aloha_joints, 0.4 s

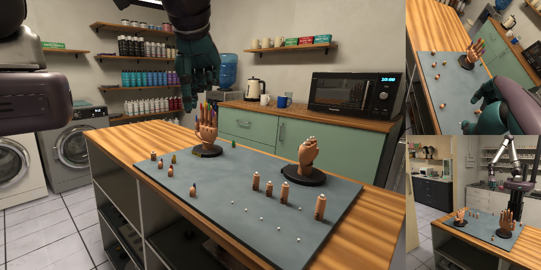R joints 78 21 39 130 44 35 -119, 351 -114 269, 0 0 -100, 76 65 0, 20, tips 15 22 124, 16 71 125, 6 43 74, -10 40 66, -22 39 60. Torso joints 879. Base. Camera 92 -463 333, 61 74 -29, 77 -64 0
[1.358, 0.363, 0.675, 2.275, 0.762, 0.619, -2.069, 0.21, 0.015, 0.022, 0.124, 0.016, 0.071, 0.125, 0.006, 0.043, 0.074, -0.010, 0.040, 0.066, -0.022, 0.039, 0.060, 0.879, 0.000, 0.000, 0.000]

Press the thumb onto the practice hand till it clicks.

[1.037, 0.567, 0.756, 2.280, 0.685, 0.425, -2.078, 0.18, 0.016, 0.024, 0.124, 0.015, 0.071, 0.125, 0.006, 0.043, 0.074, -0.010, 0.040, 0.066, -0.021, 0.039, 0.059, 0.879, 0.000, 0.000, 0.000]
